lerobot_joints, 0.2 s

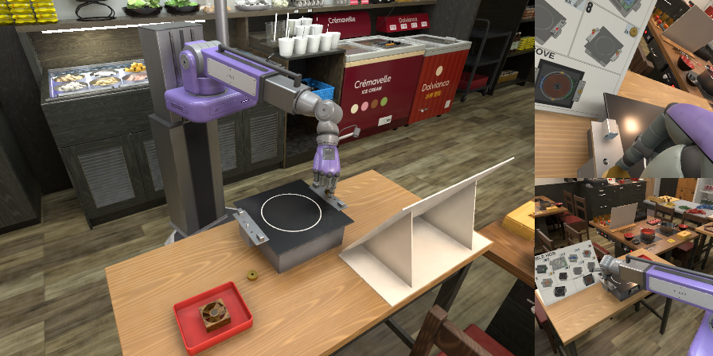R joints -1 83 110 -32 -63 62, 718 -64 115, 0 1 -100, 63 -78 -1, 4, tips 14 29 122, 16 65 123, 7 32 71, -8 28 65, -17 31 57. Torso joints 706. Base. Camera 1140 -759 668, -59 60 -54, 71 70 0
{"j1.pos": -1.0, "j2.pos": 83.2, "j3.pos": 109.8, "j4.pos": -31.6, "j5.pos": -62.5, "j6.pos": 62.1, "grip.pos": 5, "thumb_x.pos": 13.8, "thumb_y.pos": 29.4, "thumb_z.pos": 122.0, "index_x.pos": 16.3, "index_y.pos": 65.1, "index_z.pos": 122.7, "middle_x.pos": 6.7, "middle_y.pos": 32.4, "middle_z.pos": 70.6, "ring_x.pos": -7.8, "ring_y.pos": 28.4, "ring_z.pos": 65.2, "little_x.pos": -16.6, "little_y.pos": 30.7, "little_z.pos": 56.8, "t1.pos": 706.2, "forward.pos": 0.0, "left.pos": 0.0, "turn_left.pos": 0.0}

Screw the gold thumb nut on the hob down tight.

{"j1.pos": -3.9, "j2.pos": 83.8, "j3.pos": 161.8, "j4.pos": -37.4, "j5.pos": -82.0, "j6.pos": 89.4, "grip.pos": 0, "thumb_x.pos": 17.9, "thumb_y.pos": 44.4, "thumb_z.pos": 117.0, "index_x.pos": 17.1, "index_y.pos": 52.7, "index_z.pos": 119.7, "middle_x.pos": 6.7, "middle_y.pos": 32.7, "middle_z.pos": 70.2, "ring_x.pos": -7.8, "ring_y.pos": 29.4, "ring_z.pos": 62.2, "little_x.pos": -16.6, "little_y.pos": 30.9, "little_z.pos": 57.7, "t1.pos": 706.2, "forward.pos": 0.1, "left.pos": 0.0, "turn_left.pos": 0.0}
